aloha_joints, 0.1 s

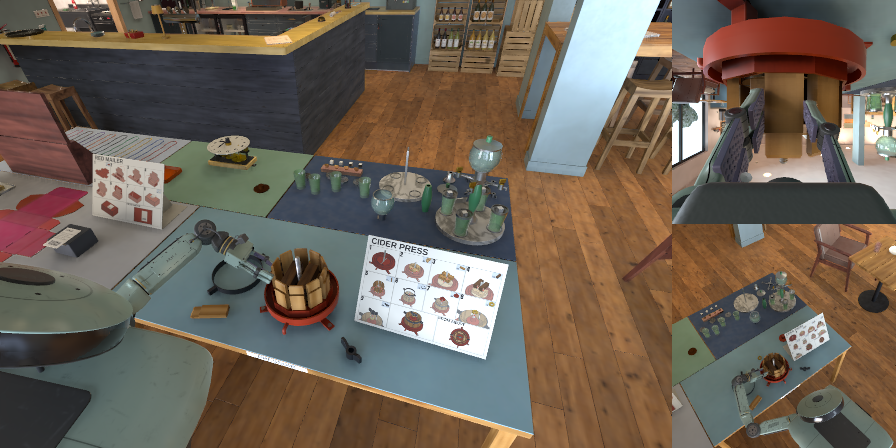R joints -66 81 80 93 -140 -79 -109, 716 -25 122, -10 -88 -47, 99 -11 -1, 42. Torso joints 608. Base. Camera -30 -437 952, 76 19 -62, 21 -98 -4
[-1.147, 1.418, 1.395, 1.619, -2.441, -1.371, -1.902, 0.35, 0.608, 0.000, 0.000, 0.000]

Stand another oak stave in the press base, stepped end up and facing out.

[-1.148, 1.418, 1.395, 1.620, -2.441, -1.371, -1.902, 0.47, 0.608, 0.000, 0.000, 0.000]
